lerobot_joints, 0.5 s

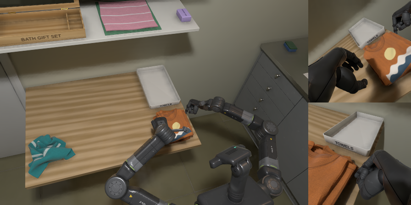R joints 112 39 -82 85 -100 54 -122, 697 -97 37, -1 50 -87, 100 2 0, 0, tips 21 44 80, 17 48 125, 6 43 74, -10 40 66, -22 39 60. L joints 120 47 -65 113 76 -87 55, 559 143 153, 12 -13 -99, -97 20 -14, 31, tips 15 -24 124, 21 -70 125, 4 -70 125, -13 -70 122, -28 -72 109. Torso joints 86. Base. Camera -48 537 1244, 56 -30 -77, -36 -93 9
{"right_j1.pos": 111.5, "right_j2.pos": 38.8, "right_j3.pos": -81.8, "right_j4.pos": 85.2, "right_j5.pos": -99.8, "right_j6.pos": 54.2, "right_j7.pos": -121.8, "right_grip.pos": 0, "right_thumb_x.pos": 21.0, "right_thumb_y.pos": 44.3, "right_thumb_z.pos": 80.2, "right_index_x.pos": 17.4, "right_index_y.pos": 47.9, "right_index_z.pos": 124.5, "right_middle_x.pos": 5.9, "right_middle_y.pos": 43.4, "right_middle_z.pos": 74.3, "right_ring_x.pos": -10.2, "right_ring_y.pos": 39.9, "right_ring_z.pos": 66.0, "right_little_x.pos": -22.0, "right_little_y.pos": 38.7, "right_little_z.pos": 59.8, "left_j1.pos": 120.0, "left_j2.pos": 47.2, "left_j3.pos": -65.0, "left_j4.pos": 112.9, "left_j5.pos": 75.5, "left_j6.pos": -86.7, "left_j7.pos": 54.8, "left_grip.pos": 32, "left_thumb_x.pos": 14.8, "left_thumb_y.pos": -24.0, "left_thumb_z.pos": 124.2, "left_index_x.pos": 20.8, "left_index_y.pos": -69.9, "left_index_z.pos": 125.2, "left_middle_x.pos": 4.1, "left_middle_y.pos": -70.3, "left_middle_z.pos": 125.0, "left_ring_x.pos": -12.9, "left_ring_y.pos": -70.5, "left_ring_z.pos": 121.6, "left_little_x.pos": -27.5, "left_little_y.pos": -72.3, "left_little_z.pos": 109.1, "t1.pos": 86.1, "forward.pos": 0.0, "left.pos": 0.0, "turn_left.pos": 0.0}

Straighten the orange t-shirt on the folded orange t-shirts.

{"right_j1.pos": 111.6, "right_j2.pos": 37.3, "right_j3.pos": -82.0, "right_j4.pos": 84.9, "right_j5.pos": -100.8, "right_j6.pos": 54.2, "right_j7.pos": -120.5, "right_grip.pos": 0, "right_thumb_x.pos": 20.9, "right_thumb_y.pos": 44.2, "right_thumb_z.pos": 80.1, "right_index_x.pos": 17.4, "right_index_y.pos": 47.6, "right_index_z.pos": 124.9, "right_middle_x.pos": 5.9, "right_middle_y.pos": 43.4, "right_middle_z.pos": 74.2, "right_ring_x.pos": -10.3, "right_ring_y.pos": 40.3, "right_ring_z.pos": 66.6, "right_little_x.pos": -21.9, "right_little_y.pos": 38.7, "right_little_z.pos": 59.8, "left_j1.pos": 120.0, "left_j2.pos": 47.2, "left_j3.pos": -65.0, "left_j4.pos": 112.9, "left_j5.pos": 75.5, "left_j6.pos": -86.7, "left_j7.pos": 54.8, "left_grip.pos": 32, "left_thumb_x.pos": 14.7, "left_thumb_y.pos": -23.6, "left_thumb_z.pos": 124.3, "left_index_x.pos": 20.7, "left_index_y.pos": -69.1, "left_index_z.pos": 125.0, "left_middle_x.pos": 4.0, "left_middle_y.pos": -70.5, "left_middle_z.pos": 125.0, "left_ring_x.pos": -12.9, "left_ring_y.pos": -71.1, "left_ring_z.pos": 121.6, "left_little_x.pos": -27.5, "left_little_y.pos": -73.1, "left_little_z.pos": 109.5, "t1.pos": 86.1, "forward.pos": 0.1, "left.pos": 0.0, "turn_left.pos": 0.0}
